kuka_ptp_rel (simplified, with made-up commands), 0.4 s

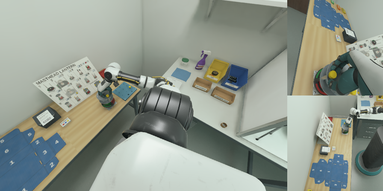R joints 2 50 106 72 -72 -34, 426 -368 973, 0 -1 -100, 70 72 0, 23, tips 15 28 124, 24 66 125, 6 65 125, -9 40 64, -22 39 58. Torso joints 460. Base. Head -69 54. Camera 17 -74 1553, 22 -55 -81, -93 -37 0

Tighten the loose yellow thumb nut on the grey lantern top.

PTP_REL {A1 12.26, A2 -6.88, A3 -11.67, A4 4.32, A5 -22.03, A6 -27.99}
GRIP(22.6)
SET_ring({ring_x 0.0, ring_y -0.1, ring_z 1.0})
